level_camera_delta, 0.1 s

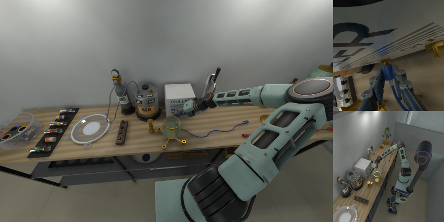R 62 613 531, -65 72 24, 75 66 5, 20. Base. Head -5 47. Camera 685, 0 73 68, 100 0 0

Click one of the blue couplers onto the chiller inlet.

R501499506498498500480 B500500500
